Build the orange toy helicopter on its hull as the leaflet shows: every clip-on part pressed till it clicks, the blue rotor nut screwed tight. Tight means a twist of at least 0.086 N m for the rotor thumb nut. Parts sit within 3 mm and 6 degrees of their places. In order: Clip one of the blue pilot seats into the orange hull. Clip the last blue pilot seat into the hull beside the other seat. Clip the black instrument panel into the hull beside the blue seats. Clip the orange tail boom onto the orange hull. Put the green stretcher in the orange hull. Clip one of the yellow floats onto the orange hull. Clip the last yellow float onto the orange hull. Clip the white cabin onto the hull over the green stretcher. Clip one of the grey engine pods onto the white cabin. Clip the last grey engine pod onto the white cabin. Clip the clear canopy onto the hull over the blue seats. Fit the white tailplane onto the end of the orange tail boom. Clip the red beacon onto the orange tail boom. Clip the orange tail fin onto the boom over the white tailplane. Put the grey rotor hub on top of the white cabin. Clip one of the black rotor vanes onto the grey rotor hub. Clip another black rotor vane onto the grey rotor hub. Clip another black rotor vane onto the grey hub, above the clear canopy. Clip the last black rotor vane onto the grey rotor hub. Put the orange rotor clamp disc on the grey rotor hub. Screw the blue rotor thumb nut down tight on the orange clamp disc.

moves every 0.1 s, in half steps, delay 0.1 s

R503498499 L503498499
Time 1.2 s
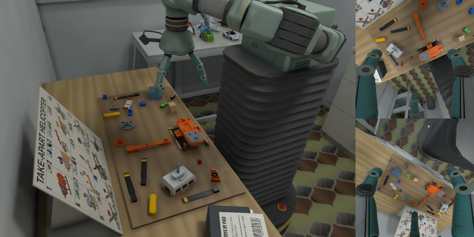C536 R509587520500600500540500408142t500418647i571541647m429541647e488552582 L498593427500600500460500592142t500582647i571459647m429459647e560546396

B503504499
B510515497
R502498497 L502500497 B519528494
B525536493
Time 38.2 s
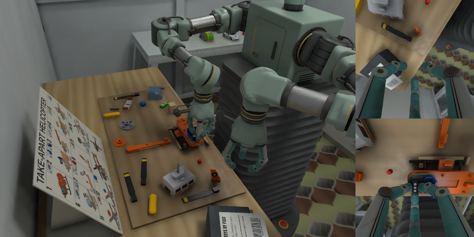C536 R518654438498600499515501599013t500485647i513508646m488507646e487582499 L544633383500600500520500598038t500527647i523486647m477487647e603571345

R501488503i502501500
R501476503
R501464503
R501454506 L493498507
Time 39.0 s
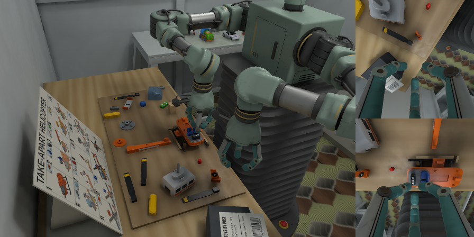C536 R517644442498600499516502599017t500483647i515509647m486508646e484575504 L538634387500600500520500598038t500527647i523486647m477487647e595571346

R446494608501514498500m499501501 L401522560
R441502619501514498500 L394524564
R441506624501516498500 L390526567
R441508624500514500500 L389526568
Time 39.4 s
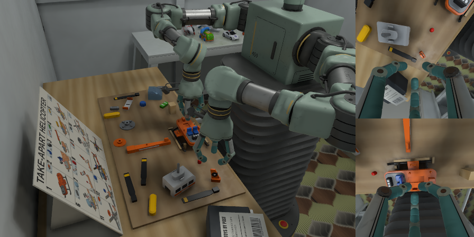C536 R507644460499600499524501597018t500483647i515509647m485509647e479574524 L521638396500600500520500598038t500527647i523486647m477487647e575572352

R441508624500514500500 L389528568
R441508624502514501500 L389528568
R439508623502516501500 L390528567
R439508623500516500500 L388526565
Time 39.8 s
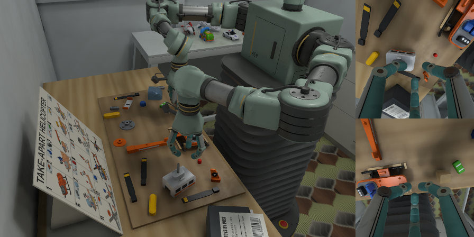C536 R497646480499600499532501595018t500483647i515509647m485509647e479574547 L502643407500600500520500598038t500527647i523486647m477487647e556575362

R439508623501516498500 L388526565
R441506624501514498500 L388526565
R441506624501514498500 L390526567
R441508624500514500500 L390528567
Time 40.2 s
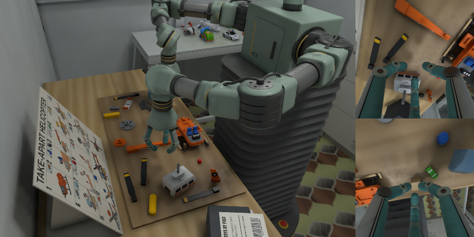C536 R488647498499600499539501592018t500483647i515509647m485509647e483574564 L486648416500600500520500598038t500527647i523486647m477487647e544578373

R439508623502516501500 L391528565
R442508618502516501500 L393526561
R445506610502514501500 L401524557
R455510590500512500500 L419526547
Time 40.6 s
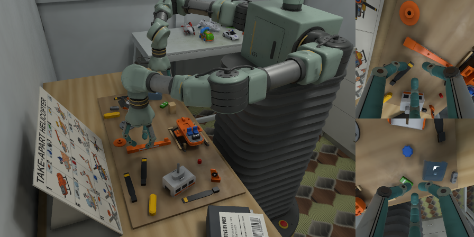C536 R477649520500600499548501588018t500483647i515509647m485509647e493575587 L465653428501600500520500598038t500527647i523486647m477487647e528582397

R470518564 L445530533
R485522538 L469528518
R494514517502502501500
hold
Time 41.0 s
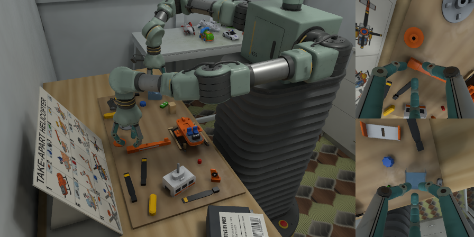C536 R472652529500600499551501586018t500483647i515509647m485509647e497576593 L457658433500600500520500598038t500527647i523486647m477487647e523586409

L503500499500500500500
R503498499
L504498501
hold
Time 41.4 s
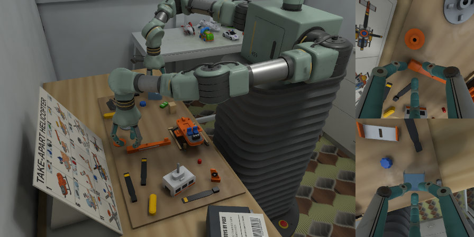C536 R472653529499600500551501586018t500483647i515509647m485509647e498576593 L457658433500600500520500598038t500527647i523486647m477487647e523586409

hold
hold
R504496498 L505496496
R503496495 L507496497
R503496495 L507496497
